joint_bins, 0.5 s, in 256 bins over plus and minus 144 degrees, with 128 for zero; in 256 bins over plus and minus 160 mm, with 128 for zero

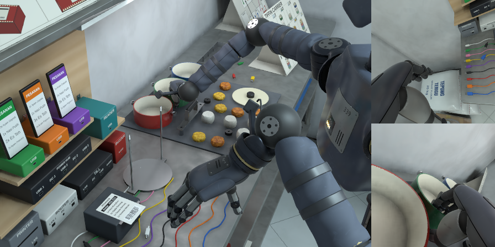R joints 76 69 -117 81 28 -74 128, 473 -661 46, 6 -38 -92, 13 -91 39, 28, tips 15 25 124, 21 68 126, 4 68 125, -12 69 122, -28 71 109. L joints 76 61 -43 124 71 -102 51, 475 270 374, 0 0 -100, -100 0 0, 96, tips 15 12 123, 21 -106 124, 4 -106 125, -13 -107 122, -28 -104 102. Torso joints 787. Base. Camera 575 861 973, -8 -82 -56, -100 8 2

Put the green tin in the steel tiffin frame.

128 128 128 128 128 128 128 26 128 135 128 128 119 128 128 120 128 128 120 128 128 128 128 128 128 128 128 128 128 128 255 128 128 128 128 128 128 128 128 128 128 128 128 128 128 128 128 128 128 128
